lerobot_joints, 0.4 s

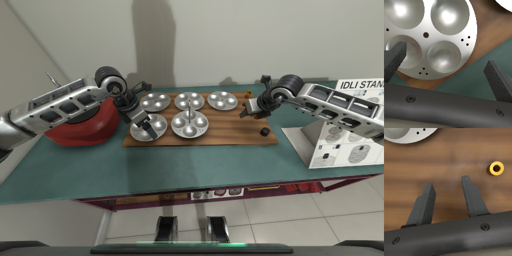R joints 62 56 -70 106 -123 68 38, 519 -240 66, 45 10 -89, 21 -98 0, 38. L joints 60 47 -64 108 -109 89 6, 445 179 71, 12 -13 -98, -75 -66 0, 110. Torso joints 364. Base. Head 0 50. Camera 117 0 452, 64 0 -77, 0 -100 0
{"right_j1.pos": 61.7, "right_j2.pos": 55.7, "right_j3.pos": -70.4, "right_j4.pos": 105.5, "right_j5.pos": -122.9, "right_j6.pos": 67.7, "right_j7.pos": 38.2, "right_grip.pos": 35, "left_j1.pos": 60.0, "left_j2.pos": 47.5, "left_j3.pos": -63.8, "left_j4.pos": 108.3, "left_j5.pos": -109.2, "left_j6.pos": 88.6, "left_j7.pos": 6.1, "left_grip.pos": 100, "t1.pos": 363.7, "forward.pos": 0.0, "left.pos": 0.0, "turn_left.pos": 0.0, "pan.pos": -0.1, "tilt.pos": 49.9}

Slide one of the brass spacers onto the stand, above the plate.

{"right_j1.pos": 60.8, "right_j2.pos": 61.4, "right_j3.pos": -68.6, "right_j4.pos": 99.0, "right_j5.pos": -113.7, "right_j6.pos": 60.2, "right_j7.pos": 20.2, "right_grip.pos": 35, "left_j1.pos": 57.3, "left_j2.pos": 53.5, "left_j3.pos": -61.6, "left_j4.pos": 114.2, "left_j5.pos": -110.4, "left_j6.pos": 89.1, "left_j7.pos": 22.1, "left_grip.pos": 100, "t1.pos": 363.7, "forward.pos": 0.2, "left.pos": 0.0, "turn_left.pos": 0.0, "pan.pos": -0.1, "tilt.pos": 49.9}
